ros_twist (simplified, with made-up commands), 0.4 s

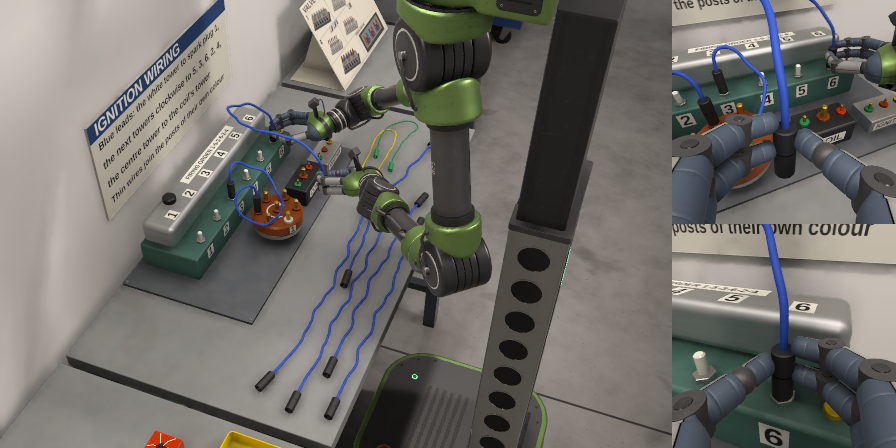R 610 -253 109, 94 29 -16, 31 -94 11, 10, tips 0 -15 144, 12 14 146, -12 12 146. L 388 -59 168, 88 -30 -37, -37 -92 -13, 10, tips 0 15 145, 12 -12 146, -12 -12 146. Base. Camera -192 1327 1420, 27 -68 -68, -93 -37 0

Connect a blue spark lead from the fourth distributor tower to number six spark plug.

right_twist: {linear: {x: 0.002, y: -0.002, z: 0.025}, angular: {x: 0.00, y: 0.00, z: 0.00}}
right_gripper: {position: 0.000}
right_thumb: {thumb_x: 0.000, thumb_y: 0.003, thumb_z: -0.005}
right_index: {index_x: 0.000, index_y: 0.005, index_z: 0.002}
right_middle: {middle_x: 0.000, middle_y: 0.000, middle_z: 0.002}
left_twist: {linear: {x: 0.001, y: 0.000, z: -0.001}, angular: {x: 0.00, y: 0.00, z: 0.00}}
left_gripper: {position: 0.000}
left_thumb: {thumb_x: 0.000, thumb_y: 0.000, thumb_z: 0.000}
left_index: {index_x: 0.000, index_y: 0.000, index_z: 0.000}
left_middle: {middle_x: 0.000, middle_y: 0.000, middle_z: 0.000}
cmd_vel: {linear: {x: 0.000, y: 0.000}, angular: {z: 0.000}}
